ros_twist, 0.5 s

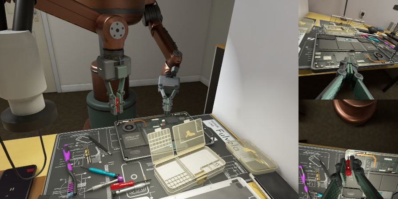R 257 -376 85, 0 0 -100, 51 86 0, 12. L 402 -226 34, 24 -91 -33, -97 -26 0, 0. Camera 570 -888 422, -31 84 -45, 93 36 3

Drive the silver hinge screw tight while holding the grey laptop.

right_twist: {linear: {x: -0.004, y: -0.001, z: -0.002}, angular: {x: 0.00, y: 0.01, z: -2.08}}
right_gripper: {position: 0.000}
left_twist: {linear: {x: 0.000, y: 0.000, z: 0.000}, angular: {x: 0.00, y: 0.00, z: 0.00}}
left_gripper: {position: 0.000}
